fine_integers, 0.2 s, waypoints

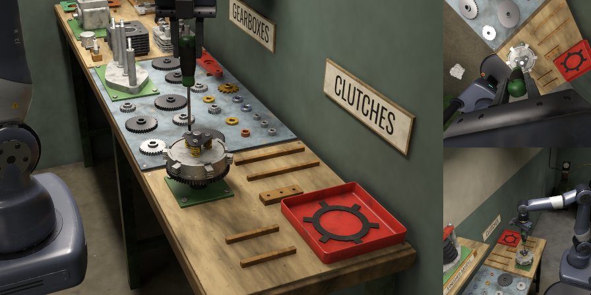R 434 121 307, 0 -1 -100, 91 -42 0, 32. Base. Camera 83 -880 715, 33 79 -51, 92 -39 0
43369,12128,30732,26425,16927,-127,3193,0,0,0

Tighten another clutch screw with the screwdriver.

43207,12156,30688,21373,23034,-217,2127,3,-5,0
